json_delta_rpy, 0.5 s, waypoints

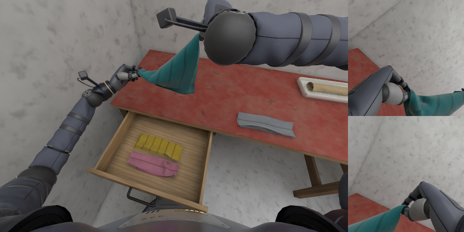R 547 -83 1239, 64 5 -76, 75 -25 61, 0, tips 15 38 125, 16 52 126, 7 45 62, -10 43 56, -22 42 51. L 602 128 1070, 1 -99 11, -99 -2 -13, 0, tips 15 -38 126, 17 -51 125, 6 -45 62, -10 -43 56, -22 -42 51. Base. Head 0 54. Camera 123 0 1426, 58 0 -81, 0 -100 0

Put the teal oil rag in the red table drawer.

{"right": {"position": {"x": -0.1, "y": -44.4, "z": -79.2}, "rotation": {"roll": 14.4, "pitch": 1.7, "yaw": 5.8}, "thumb": {"thumb_x": 4.0, "thumb_y": 28.7, "thumb_z": -12.5}, "index": {"index_x": 5.9, "index_y": -28.4, "index_z": -13.9}, "middle": {"middle_x": 0.0, "middle_y": 0.0, "middle_z": -0.1}, "ring": {"ring_x": -0.1, "ring_y": 0.3, "ring_z": -0.2}, "little": {"little_x": 0.4, "little_y": -0.3, "little_z": 0.4}}, "left": {"position": {"x": 14.8, "y": 7.9, "z": 42.6}, "rotation": {"roll": 32.9, "pitch": -10.0, "yaw": -0.5}, "thumb": {"thumb_x": 3.3, "thumb_y": -30.6, "thumb_z": -13.0}, "index": {"index_x": 5.6, "index_y": 28.0, "index_z": -14.4}, "middle": {"middle_x": 0.0, "middle_y": 0.8, "middle_z": 0.6}, "ring": {"ring_x": -0.4, "ring_y": 0.4, "ring_z": -0.1}, "little": {"little_x": 0.7, "little_y": 0.9, "little_z": 0.6}}, "head": {"pan": -0.1, "tilt": 0.0}}
